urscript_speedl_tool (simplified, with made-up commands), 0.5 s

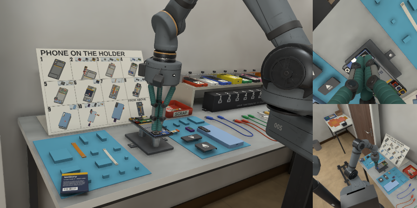R 31 306 751, -1 100 0, -83 -1 -56, 2. Base. Camera 390, 3 30 95, 100 -10 0

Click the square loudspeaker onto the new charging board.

speedl(in_tool([-0.001, 0.000, 0.042, 0.00, 0.00, 0.00]), a=5)
rq_move(255)
set_base([0.000, 0.000, 0.000])
